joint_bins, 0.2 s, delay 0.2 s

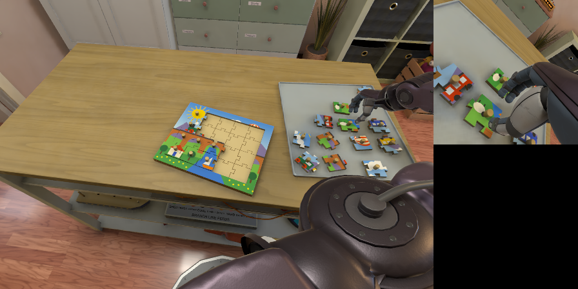R joints 69 116 -102 91 82 -24 25, 236 -640 60, 0 0 -100, 77 -64 0, 30, tips 13 18 105, 20 61 106, 5 61 105, -8 34 55, -18 33 50. Torso joints 624. Base. Head -34 55. Camera 109 -45 534, 47 -32 -82, -57 -82 0

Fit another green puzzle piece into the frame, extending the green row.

128 128 128 128 126 128 131 96 128 128 128 128 128 128 128 128 128 128 128 128 128 128 128 128 128 128 128 128 128
